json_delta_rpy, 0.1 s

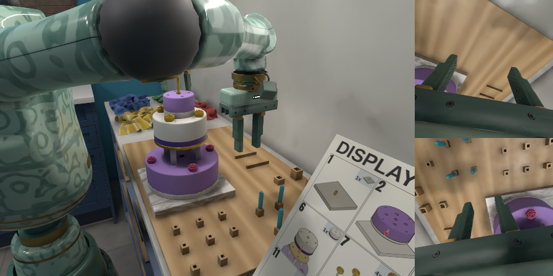R 502 -251 187, 1 -3 -100, -99 -14 0, 34. L 451 194 193, 5 -18 -98, 94 34 -1, 80. Base. Camera 256 -721 431, 29 87 -40, 95 -32 -1

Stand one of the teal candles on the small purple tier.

{"right": {"position": {"x": 5.7, "y": -7.7, "z": -17.5}, "rotation": {"roll": 0.3, "pitch": -0.1, "yaw": -0.6}}}
